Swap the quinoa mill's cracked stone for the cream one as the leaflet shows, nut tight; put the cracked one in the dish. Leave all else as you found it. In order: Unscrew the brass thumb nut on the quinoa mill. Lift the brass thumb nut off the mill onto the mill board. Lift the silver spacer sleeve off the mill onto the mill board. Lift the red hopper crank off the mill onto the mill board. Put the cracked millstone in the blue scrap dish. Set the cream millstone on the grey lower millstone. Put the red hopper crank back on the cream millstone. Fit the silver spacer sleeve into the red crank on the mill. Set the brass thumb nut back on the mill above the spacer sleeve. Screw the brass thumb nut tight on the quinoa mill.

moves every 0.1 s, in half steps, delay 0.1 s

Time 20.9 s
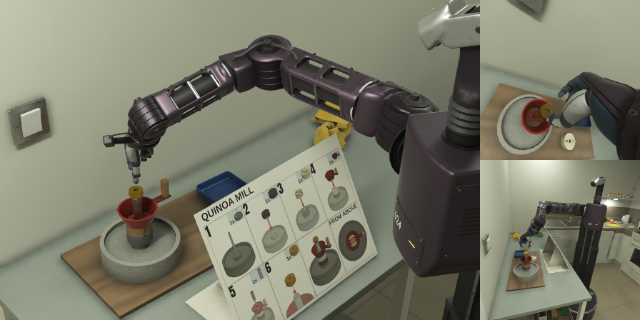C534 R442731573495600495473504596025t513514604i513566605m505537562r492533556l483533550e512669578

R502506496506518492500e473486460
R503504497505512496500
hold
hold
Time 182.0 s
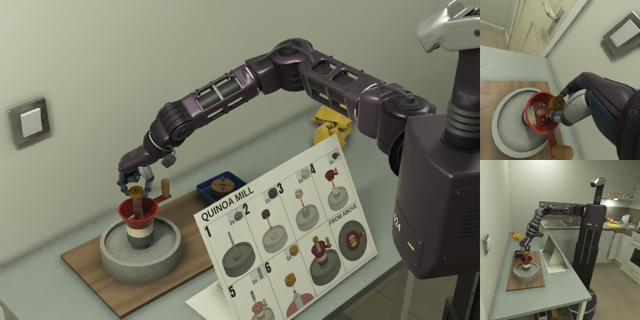C534 R442744573501600500402501518014t512521604i512558605m505536556r492534550l483534545e525677590

R503498497500618500500
R502500496500622500500i503481494m500501498r500501499l500501499e429496434
R503500495500622497500e415478415
R505502496502624496500
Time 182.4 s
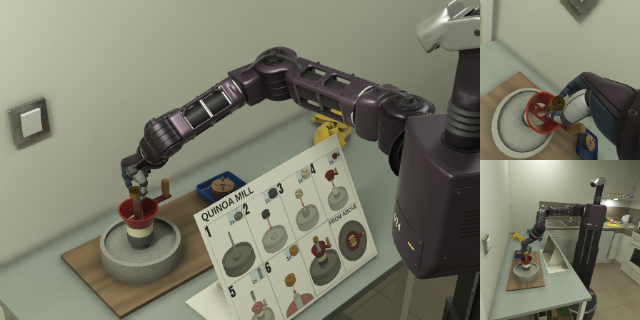C534 R442744573500600499441501581014t513521604i512558605m506537554r492534548l482534543e516678582

R505498496502604499500
R502496496503560500500r499501499e457472432
hold
Rt502519494i504479493
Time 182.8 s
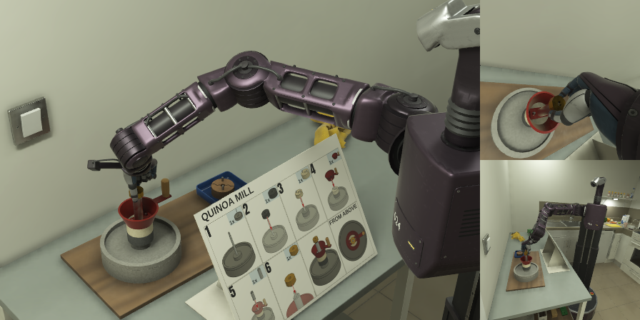C534 R442744573500600500503500600014t512521604i512558605m506537553r492535548l482535543e503672565

R503498497499502498500i503480494
hold
hold
Rt502515495i503483495
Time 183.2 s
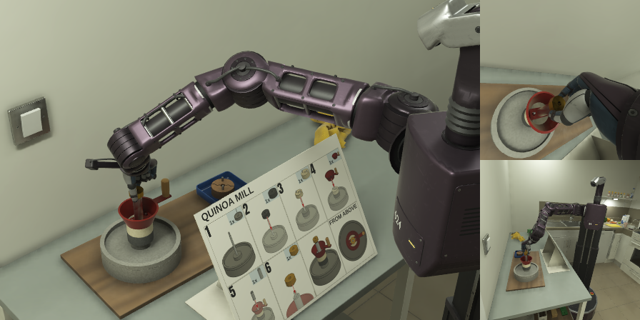C534 R442744573500600499505501600014t512521604i512558605m506537553r491536547l482535543e502671564

R505498496500492500500t501506499i501493499
R503498497500456500500t500499500i500501500
R503498497500414500500t500497500i500503500
R505500496498388501500t499495500i500504500e565496589
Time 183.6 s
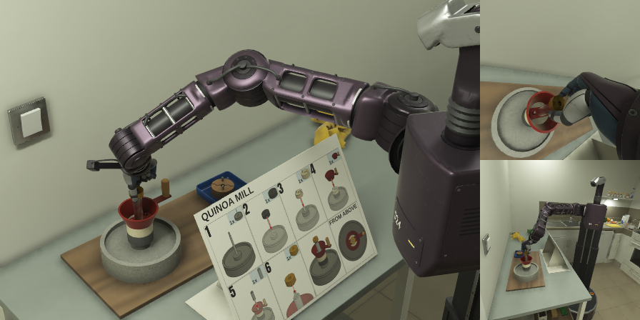C534 R442744573501600500495501600016t513521604i512560605m506537553r491536547l482535543e503670566

R506498498498384501500e577520595
R503496500500384503500
R501496502501384502500
R502498499500388500500t500498500m500499504r500500503l500499503
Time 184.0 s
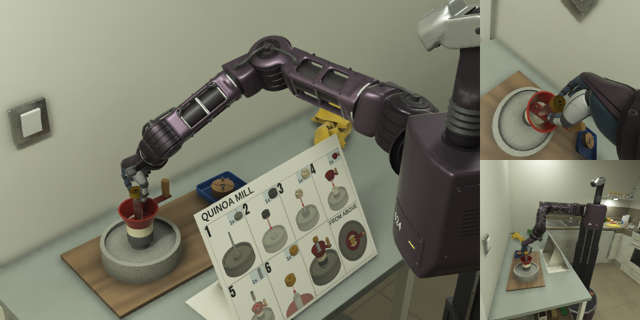C534 R442744573501600500427501569022t512516604i512564605m506537553r491536547l482535543e516672583

R503498497498398501500t501501500i501498500m500499508r500498507l500498506
R502498499498408501500t501505500i501494500m500500509r500498508l500498507
R501498502498420501500t500505500
R500498503500428503500t500504500i500499500
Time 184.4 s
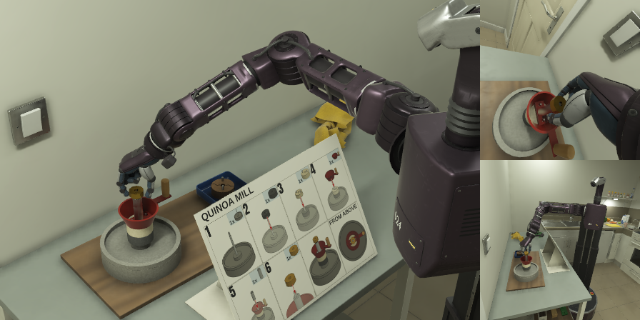C534 R443744572502600500400502504020t513517604i513562605m506536560r491534554l482533548e525673590

R500498500500440503500i500496499
R500498500500464503500t500510498i501488497m500500498r500500498l501500498e503526500
R500498497500496500500t501518495i502481494m500500497
R503498497502532499500t501520494i503481494r500500497
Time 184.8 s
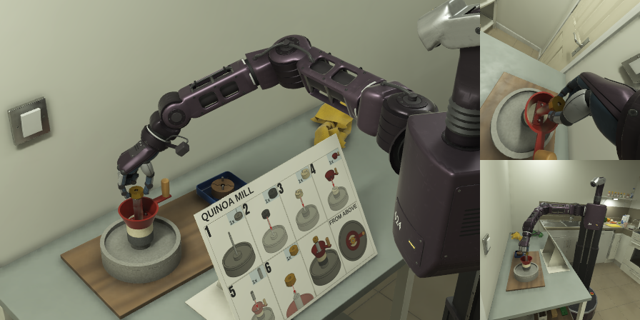C534 R442744573500600500406500465016t513519604i513559605m506537562r491533555l482533550e525676590

R505498496500558500500t501521494i503481494m500500497l501500498
R505498496500572500500r500500498
R503498497500584500500t503520494m500500497r500500498l500500498
R502498499500594500500i503480494r500500498l500500498
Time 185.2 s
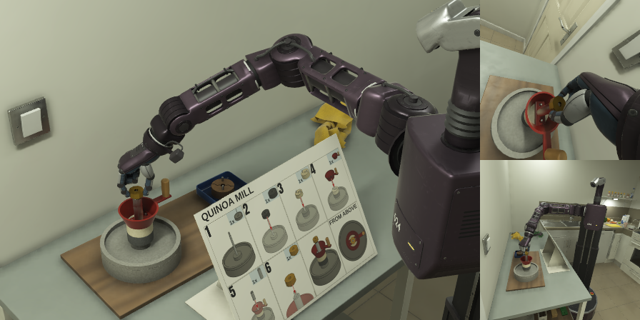C534 R443744573501600500400501496014t511521604i513558605m506537558r491533552l483533547e526675591

R502498499501604502500
R502498499500612500500m500500498r500500498l500501498
R503498497500616500500e441516447
R503500497502618499500e433508433
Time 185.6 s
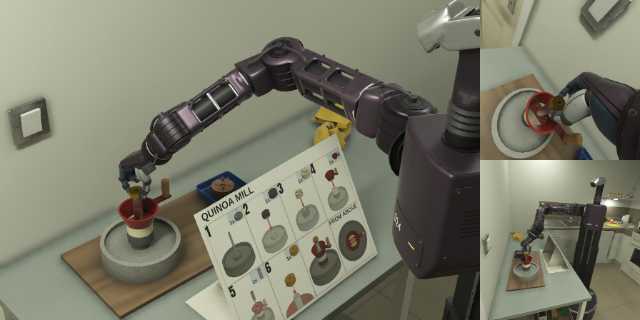C534 R442744573500600499419501559014t512521604i513558605m506537556r492533550l482533545e519675586

R505502496502618499500m500500498r500501498l500501499e423486415
R505502496500616497500
R503498497502586499500
R503496497502544499500t503518494i502481494m500501499r500501499l500501499e467484447
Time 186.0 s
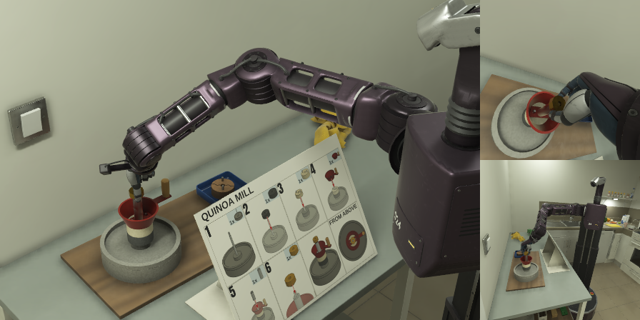C534 R442744573500600499485501599014t512521604i513558605m506537553r492534548l482534544e506674571

hold
R506498498t506518494r500501499
Rt507520494r500501500
Rt504513497i501487497
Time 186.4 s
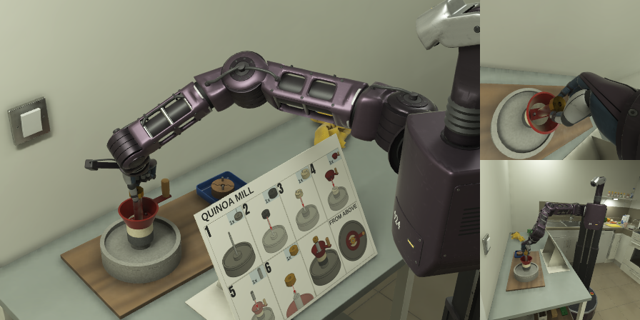C534 R442744573500600500504500600015t510521604i513558605m506538553r492535547l481535543e502671564

Rt500503500i500497500
R505498496500488500500t498498500i500501500r500499500
R505498496500450500500t499497500i500503500
R503500497499412498500t499495500i500504500
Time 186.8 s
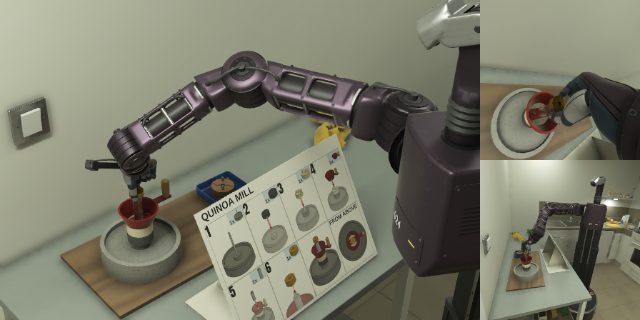C534 R442744573500600500502500600017t511520604i513560606m506538552r492535547l481535543e502671565

R505500496497392500500e564494585
R503500497497388500500t502502500i500499500m500499510r500499508l501497507e576520590
R502498499498386501500t503510499i501490499m500499509r500499507
R501496502501400502500t502506500i500494500m499499508r500500506
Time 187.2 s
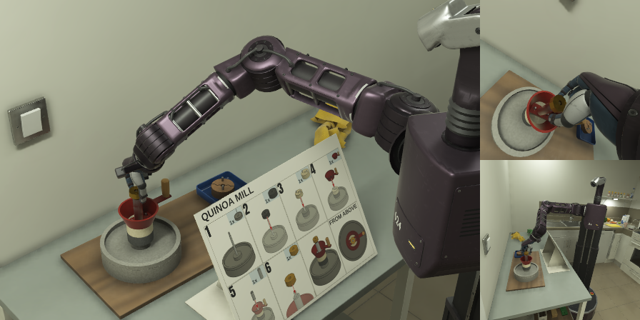C534 R443744572501600499441501581022t510516604i513563605m506537555r492534549l482534544e513670579

R502496499500438503500t501504500i500500499
R502496496500474503500t499507499i501491498m499500500
Rt500517495i503481495m500500498r500500498l500501498
Rt501523492i504475492m501500497l501500498
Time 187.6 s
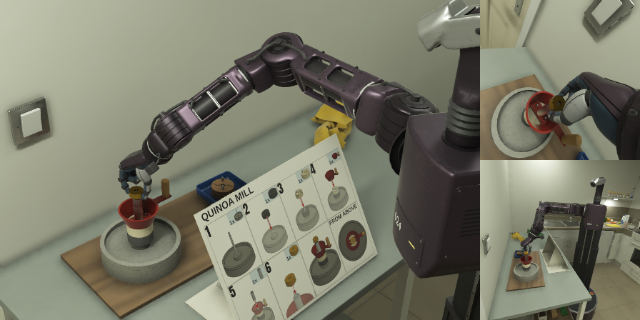C534 R443744573500600500411500546016t513520605i513561605m505536562r492534555l482532550e521672587

R502498499t500516495i502483495m501500497r500500498l501500498
Rt500514496i501485496m500500497r500500498l501500498
Rt499517495i501482495m500500497r500500498l500500498
R502498499500516500500t500514496i502485496r500500498l500500498
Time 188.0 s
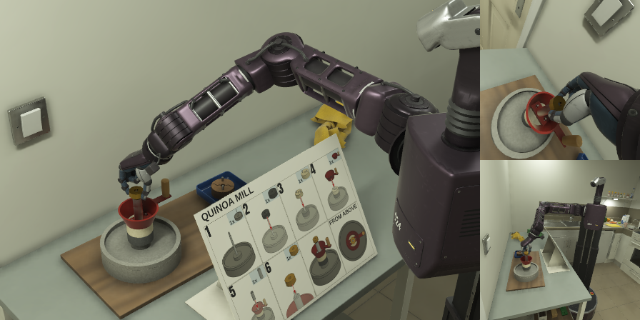C534 R442744573500600500411500545015t513521604i513559605m506536558r492534552l483533547e521672587

R502498499500536500500t499510498i501490498m500500497r500500498l500500498
R502498499500552500500r500500498
R502498499500556500500m500500498r500500498l500501498
R504498499502556499500t503511497i501489497m500501498
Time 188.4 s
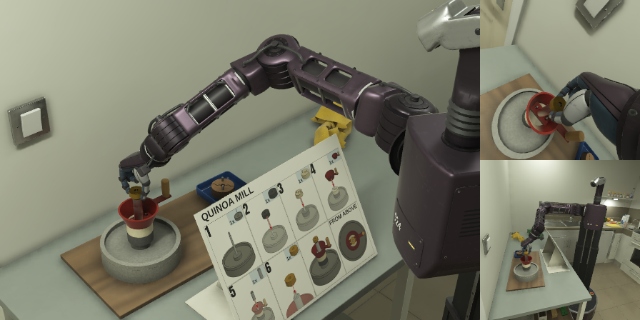C534 R442744572500600500422500562015t510520604i513559605m505536555r492534550l483533545e518673584

R504498499502556499500t504513497i501488497r499501499
R503498497500556500500t505511498i501489498l500501499
R503498497500556500500t505514497i501487497r500501499
R503498497500556500500t506516496i501484496r500501499
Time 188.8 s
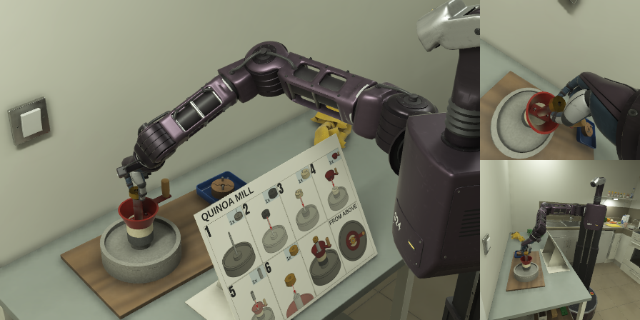C534 R442744573500600500451500587015t508521604i514558605m505537553r491534548l482534543e512674578

R503498497500556500500t507519494i501482494r500501499l500501500
R503498497500540500500t508521493i502480493r500501499
R503498497502520499500t509523492i503477492
Rt510523492
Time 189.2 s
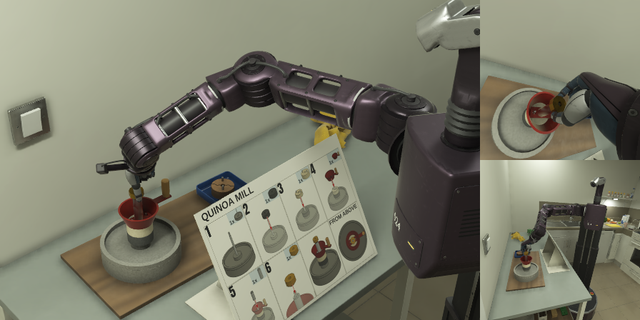C534 R442744573500600499483501599014t507522604i513558605m505537553r492535547l482535543e507675572

R503498497500502500500
R503498497
hold
Rt507515496i500484495e497488497
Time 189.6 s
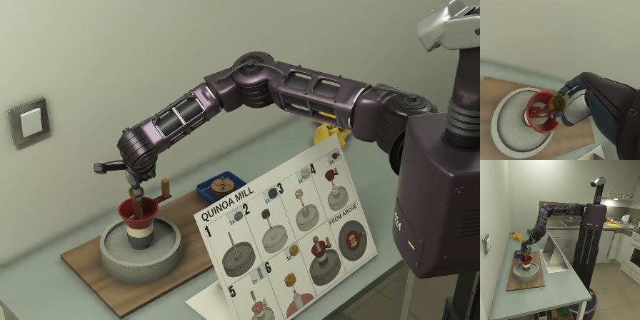C534 R442744573500600500486500599013t508522604i516558605m505537553r492536547l482535543e506675571

Rt502504499i500496499
Rt500498500i500501500
Rt500497500i500503500
R503498497500488500500t501493500i500505500m500500501r500500501l500500501
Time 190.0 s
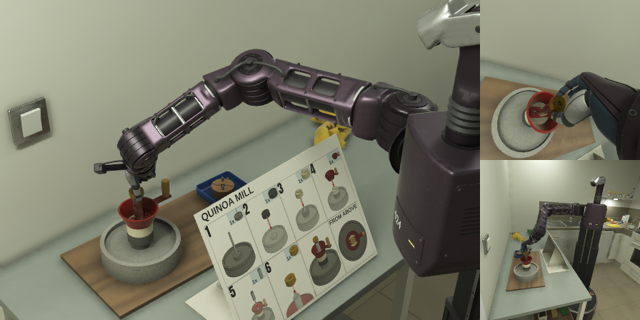C534 R442744573500600500486500599016t507520603i516560606m505537553r492536547l482535543e506673570

R502496499500448500500t503493501i498505500m500499505r500500503l500498502
R503496500500410500500t504496501m500500505r500499503l501497503e548482559
R504496499500390500500i497500500m500500505r500498505l500499503
R504496499500398500500t502506500i498492500m500500505r500499506l500499505e564504566
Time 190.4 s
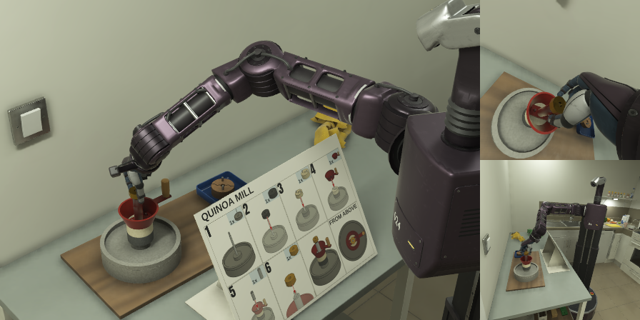C534 R442744573501600500448501586025t511514604i514565606m505537558r492535550l482533545e510672576

R503494497498436501500i499493500l500500504
Rt501505500i500494500
R499498496500494500500t501504500i500499499r500500501
Rt501500500i500496499
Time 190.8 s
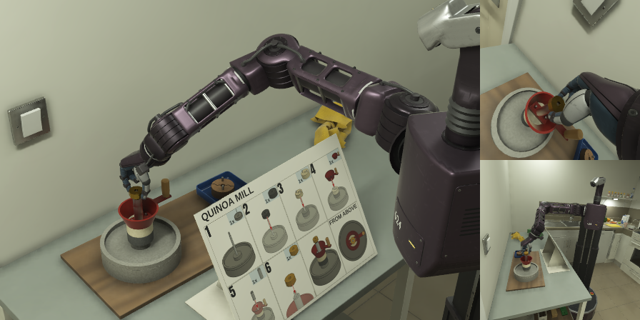C534 R442743573501600500420501561017t512519604i512560606m505537562r492534555l482533550e518672585

Rt501510498i501487497m500500499r500500499l500500499
Rt502520494i503478494m500500497r500500497l501500498
Rt503525492i504475491
R503498497501516502500m500500497r500500498l501500498
R503498497501538502500t503525491i504475491m500500497r500500498l500500498
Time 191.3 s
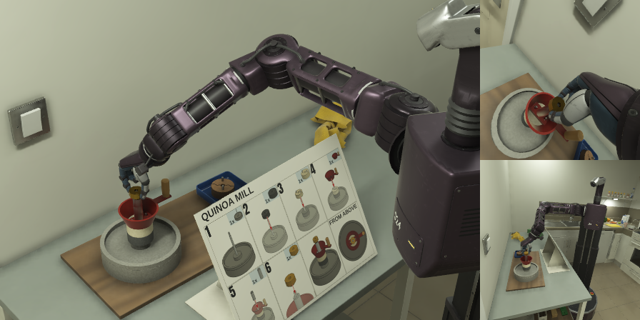C534 R442743573501600500420501560015t512520604i512558605m506537559r492534553l482533548e518672585

R503498497500552500500r500500498
R504498499500558500500t506525492m500500497r500500498l500500498
R506498501500558500500
R506498501500558500500t510524492m500500498r500500498l500501498
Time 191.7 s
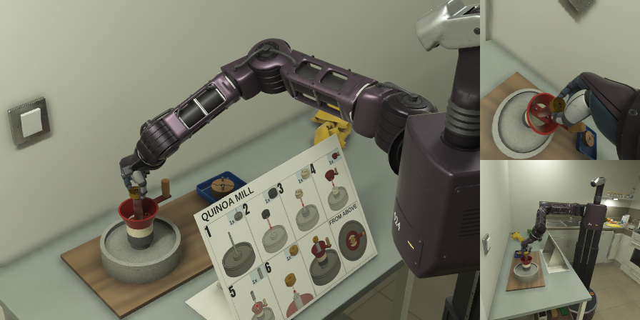C534 R442743572500600500441501581014t507520604i512558605m506537556r492534551l482533546e514673580

R504498499500548500500t511523493i503477492m500501498r500500498
R507498499502534499500t508522493i502479492
R510498500502524499500t508521494i502480493r500501498l500501499
R507498499500522500500i501480493
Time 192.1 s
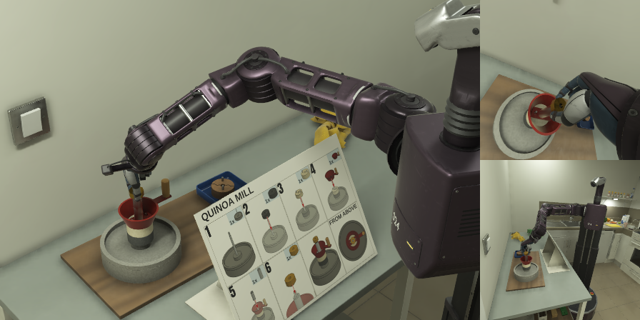C534 R441743572500600499469500595013t509521604i515557605m506538553r492534549l482534544e509674574

R507498499500520500500t509522493i501479493m500500499l500501499
R504498499499520498500t509523492i500478491r499501499
R506498501500516497500
Rt510521493i501479492
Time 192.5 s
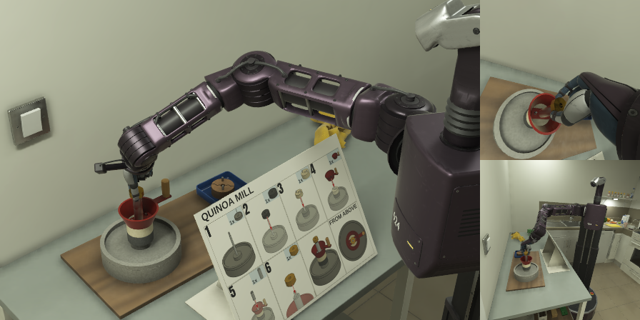C534 R441743573500600499482501598013t509521604i515557605m506538553r492535547l482535543e506675571

R506496498500500500500i503481494r500501500
hold
Rt504518494
Rt498514495i502481493
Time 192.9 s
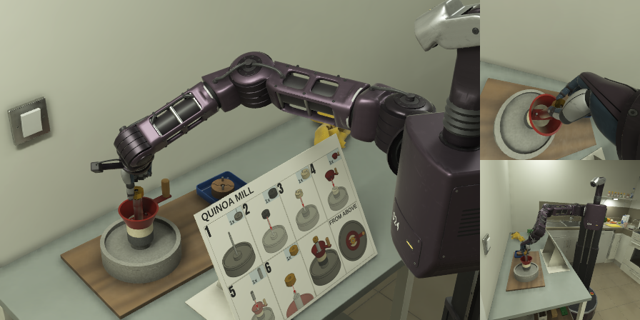C534 R440743573500600499484501599008t519526603i513556605m506538552r491536547l482535543e506675570

hold
R505496496t496512496i502482494
R506496498
hold
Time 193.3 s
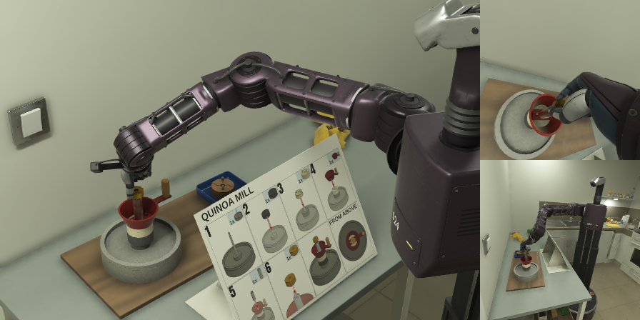C534 R440743573500600499484501599008t518526603i512556605m506538552r492536547l482535543e506675570

hold
Rt497512496i503483494
Rt498506499i501492498
R510498497t500499500i500501500
R512498498t500498500i500502500
R513498497t500496500i500503500e502490506
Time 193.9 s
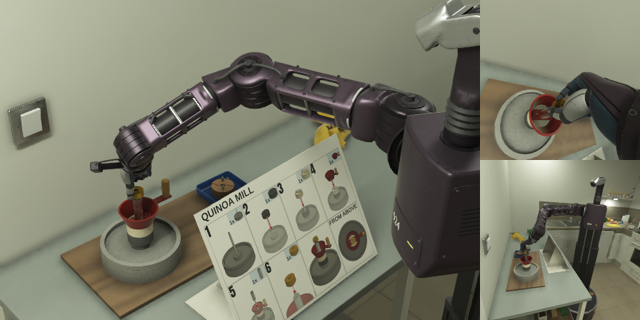C534 R440743573500600499484501599010t518525604i513557605m506538552r492536547l482535543e506675570

R517498499t498489501i500508500m500499503r500499502l500499502e504486507
R517498499500492500500t495487501i499509500m500499505r500498503l500498503
R511500501500456500500t495490500m500500506r500497504l501498505
R506500501500418500500t497496500i500502500m500500505r500499505l500500503
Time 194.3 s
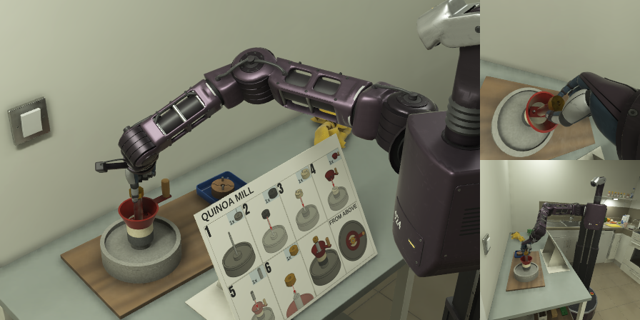C534 R443743573500600499483501599023t516515604i513566605m506537555r492535549l482534544e507673572

R503498500500394500500t499500500i501499500m500500505l500500503
R504498499498388501500r500501503
R503498497498386501500i500499500r500500502
R502496496498390501500l501500501
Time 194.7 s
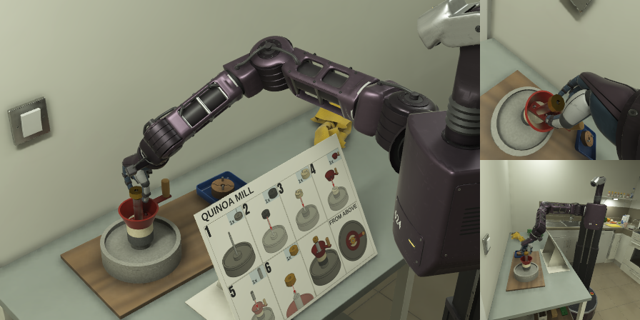C534 R443744573501600499429501570028t513512604i513567606m506537561r492534554l482533549e517672583

R502496496500402503500t499500500
R500496497498412501500
R500498500498426501500
R498496501500454503500
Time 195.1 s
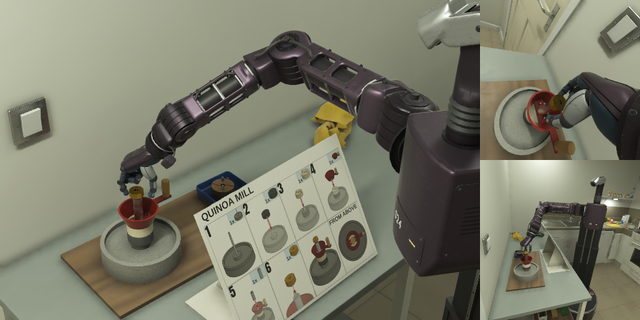C534 R444744573502600500400502509028t513512604i513567605m506537562r492534555l482533549e525673590

hold
hold
R502498496
hold
hold
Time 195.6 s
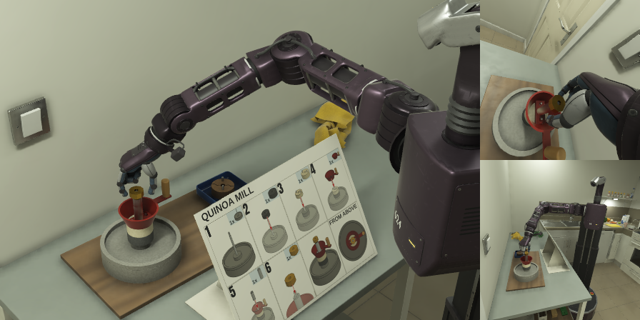C534 R443743573501600500401501489028t512512604i513567605m506537562r492534555l482533549e526673591

hold
R500500497
R497500497t500506500i500494500
Rt500502500i500497500
Rt501511499i501490499m500500499r500500499
Rt500504500i500494500m500500501r500500501
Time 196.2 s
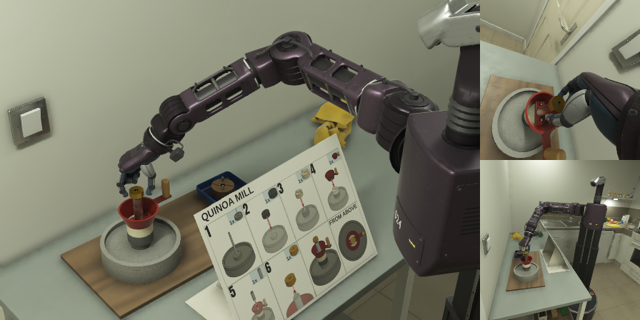C534 R443744573501600500401501489023t513515604i513563606m506537562r492534555l482533549e525673590

Rt500504500i500495500
Rt500503500i500496499m500500501
Rt501513497i502486496m500500498r500500498l500500499
Rt502522493i503478492m500500497l500500498
Rt502523492i504476491r500500497
Rt502524492i504475491m500500497l500500498
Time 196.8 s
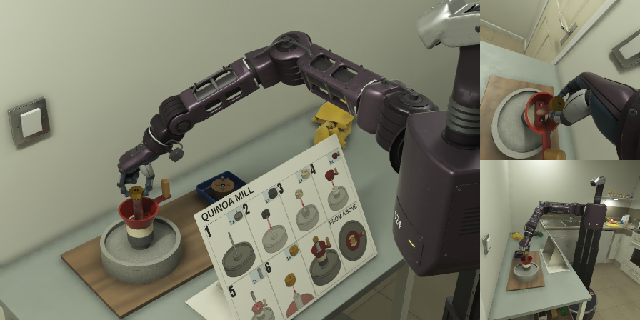C534 R442744573501600500401501489015t513520604i513559605m506537561r492534554l482533549e525673590

Rr500500498l500500498
R502498499t501520494i500478493m500500497r500500498
R502498499500508500500t502523492i499477491r500500498l501501498
R503498497500524500500m500500497r500500498
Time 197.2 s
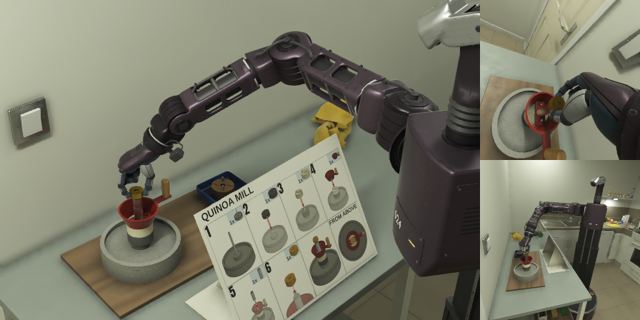C534 R443744573501600500401501489014t513521604i517558605m506537558r492533552l482533546e525673590

R503498500500536500500r500500498l500500498
R503498503500542500500t505524492m500500498r500500498l500500498
R503498503500546500500
R503498503502546499500t508524492i503477492m500501498r500501499l500501499
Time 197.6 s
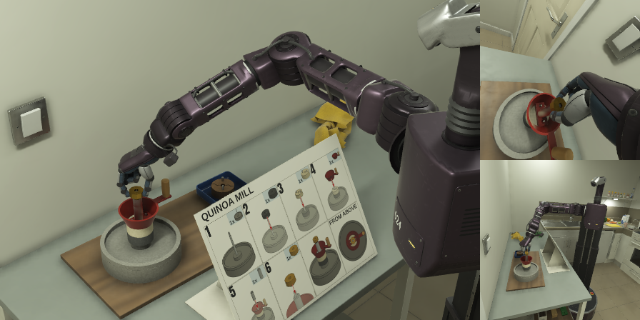C534 R442744572501600499400501509013t509521604i514557605m506537555r492533549l482534544e525673590

R504498505503540500500
R505498503503530500500
R504498502500522500500t511524492r499501499
R504498502500518500500
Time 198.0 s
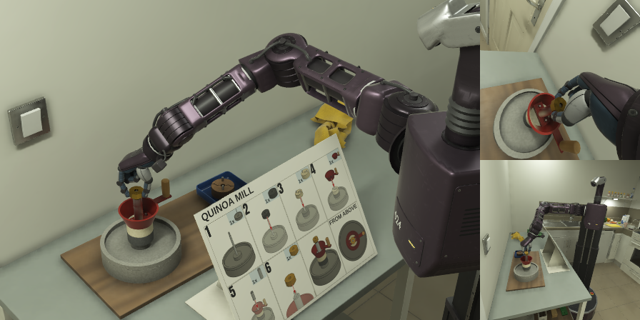C534 R442744572501600499406501533013t508522604i517556605m506538553r492534548l482535543e523673588

R504498502500518500500t513524491i499478491
R504498499500498500500
Rt506520492r500501499
Rt498511497i503478491
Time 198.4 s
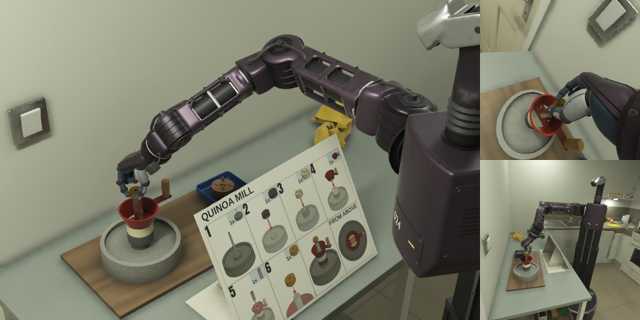C534 R441744570500600498408501540000t520533601i514553604m506538553r491535547l482535543e522674588

Rt494504499
Ri503482493
Rt495500501i503485494
Rt494494504i500491497r500501500
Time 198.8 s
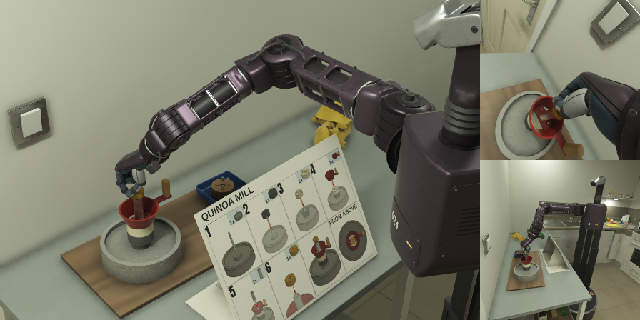C534 R441743571500600498407501537000t520543597i515549604m506538553r491536547l482535543e522674588

R512500506t493492504i497494498
R506496501t493489504i498497499
R501490494t494488505i499498500m500500501
R499480493t494489504i499499500m500500502r500499501l500500501
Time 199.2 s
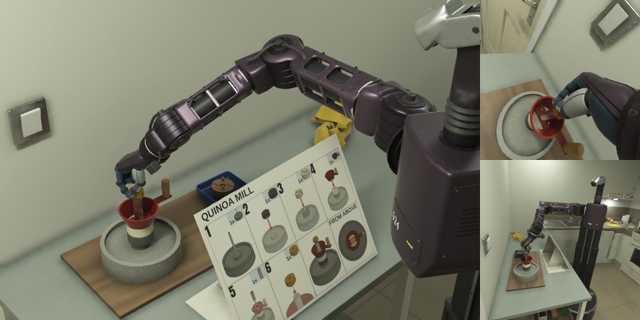C534 R441743570500600498407501537000t519541599i514549604m506538553r491536547l482535543e522673588

R501470494500502500500t495490503i499500500
R509466498495506504500t495488503i499505501m500499502r500500501
R520468502489514509500t498479503i499519503m500498503r500500503l501498504
R538470508483520514500t499472501i499529501m499499507r500497505l501497504
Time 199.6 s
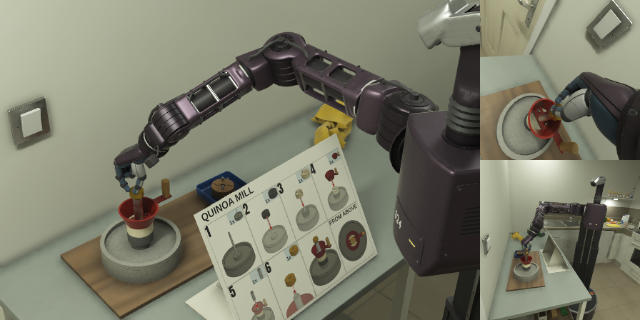C534 R441738570500600498408501539003t513529604i513550605m506537555r492536548l482535544e522672588

R551470515480526516500t500475499i500525499r500498506l500499505
R561472518475528517500t500485499m500501505l500500503
R564474518475530517500r500500502
R564478515475530517500r500500501
